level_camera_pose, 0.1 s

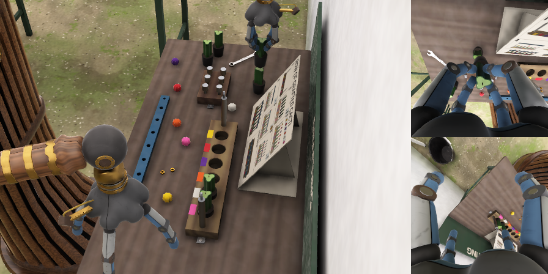R -195 948 644, 0 100 0, 17 0 99, 195, tips 0 -110 179, 109 0 179, 0 109 179, -109 0 179. L 188 1093 1576, 0 100 0, 62 0 -79, 26, tips 0 24 179, 22 0 179, 0 -22 178, -25 1 178. Base. Camera 1328, -1 71 71, 100 2 0
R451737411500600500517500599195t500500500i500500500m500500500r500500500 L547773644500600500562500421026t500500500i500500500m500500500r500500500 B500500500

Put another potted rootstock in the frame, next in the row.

L542774631500600500561500421011t500495498i493502497m499506497r507500497
